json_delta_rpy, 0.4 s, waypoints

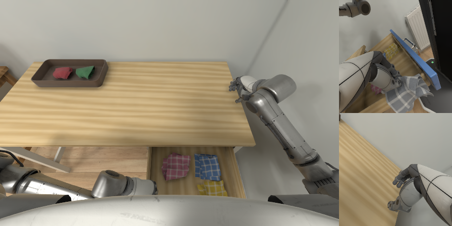R 590 -318 991, 16 2 -99, 98 14 17, 51, tips 13 17 134, 25 84 135, 7 84 135, -11 84 132. L 180 90 790, 0 -4 -100, 0 100 -4, 0, tips 16 -38 135, 26 -53 135, 8 -54 137, -11 -51 131. Base. Head 0 56. Camera 125 0 1522, 56 0 -83, 0 -100 0

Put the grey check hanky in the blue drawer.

{"right": {"position": {"x": -0.1, "y": -0.4, "z": 0.0}, "index": {"index_x": 0.1, "index_y": -0.5, "index_z": 0.1}, "ring": {"ring_x": 0.0, "ring_y": -0.4, "ring_z": 0.0}}, "left": {"position": {"x": 0.9, "y": -58.0, "z": -26.0}, "rotation": {"roll": 6.3, "pitch": -0.1, "yaw": 0.5}, "thumb": {"thumb_x": 2.6, "thumb_y": -19.7, "thumb_z": -6.5}, "index": {"index_x": -3.6, "index_y": 10.1, "index_z": -4.1}, "middle": {"middle_x": -1.3, "middle_y": 7.0, "middle_z": -3.5}, "ring": {"ring_x": 0.0, "ring_y": -0.2, "ring_z": -0.3}}, "base": {"forward": 0.0, "left": -0.1, "turn_left": 0.0}}
